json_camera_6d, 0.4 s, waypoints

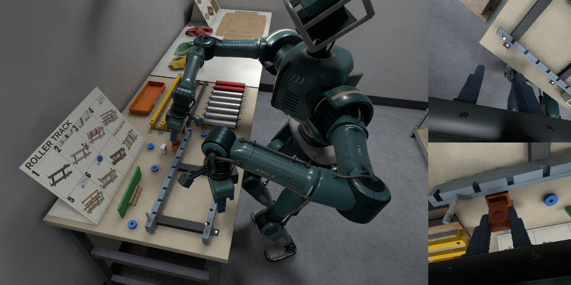R -160 -28 1086, -25 64 72, -21 69 -69, 27. L 12 152 717, 0 71 70, -23 -68 70, 45. Base. Camera 843, 0 -71 -70
{"right": {"position": [-0.160, -0.028, 1.086], "rotation": [0.944, 0.329, 0.037, -0.214, 0.691, -0.690], "gripper": 0.027}, "left": {"position": [0.012, 0.152, 0.717], "rotation": [-0.974, 0.162, -0.159, -0.227, -0.682, 0.695], "gripper": 0.045}, "base": [0.000, 0.000, 0.000]}

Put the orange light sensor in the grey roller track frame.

{"right": {"position": [-0.158, -0.020, 1.092], "rotation": [0.946, 0.322, 0.036, -0.208, 0.690, -0.694], "gripper": 0.015}, "left": {"position": [0.012, 0.152, 0.717], "rotation": [-0.974, 0.162, -0.159, -0.227, -0.682, 0.695], "gripper": 0.045}, "base": [0.000, 0.000, 0.000]}
